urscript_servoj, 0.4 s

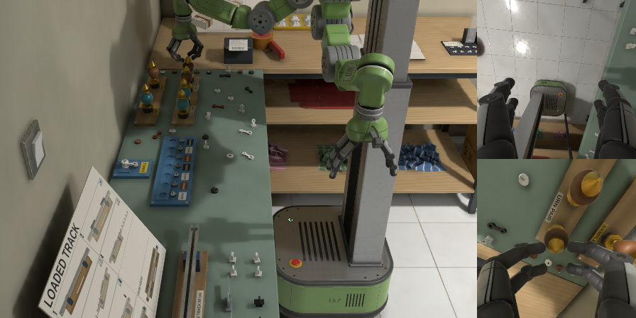R joints 16 20 19 68 129 137 83, 557 -333 98, 0 0 -100, 87 49 0, 29, tips 18 -22 131, 18 23 131, -18 22 130, -18 -22 130. L joints 94 -30 88 58 110 159 -160, 54 565 210, 0 0 -100, 100 7 0, 126, tips 18 74 147, 18 -74 147, -18 -74 147, -18 74 147. Torso joints 753. Base. Camera 348 1728 1016, 0 -83 -56, -100 0 -1
servoj([0.2806, 0.3574, 0.3243, 1.1907, 2.2443, 2.3877, 1.4462]) # right
rq_move(196) # right
set_thumb([0.018, -0.022, 0.131]) # right
set_index([0.018, 0.023, 0.131]) # right
set_middle([-0.018, 0.022, 0.130]) # right
set_ring([-0.018, -0.022, 0.130]) # right
servoj([1.6475, -0.5154, 1.5373, 1.0163, 1.9284, 2.7767, -2.7965]) # left
rq_move(0) # left
set_thumb([0.018, 0.074, 0.147]) # left
set_index([0.018, -0.074, 0.147]) # left
set_middle([-0.018, -0.074, 0.147]) # left
set_ring([-0.018, 0.074, 0.147]) # left
set_torso([0.753])
set_base([0.000, 0.000, 0.0000])

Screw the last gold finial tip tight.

servoj([0.2496, 0.3303, 0.4227, 1.0921, 2.2831, 2.3370, 0.5184]) # right
rq_move(197) # right
set_base([0.000, 0.000, -0.0002])
